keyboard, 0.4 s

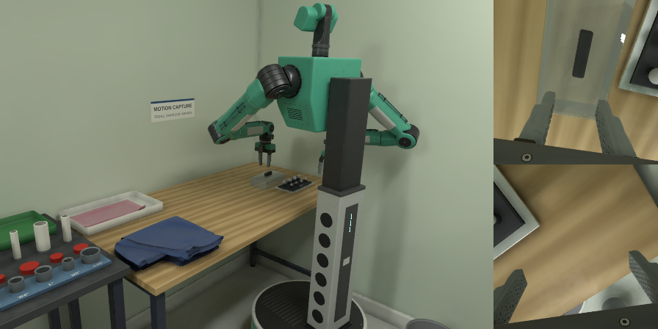R 480 607 2043, -6 99 13, 91 0 42, 110. L 115 576 2034, 0 100 0, 80 -1 -60, 44. Base. Camera 702, 1 27 96, 100 -3 0

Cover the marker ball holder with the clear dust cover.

R> d5 r1 w1 L> d20 f26 w26 j1 x4
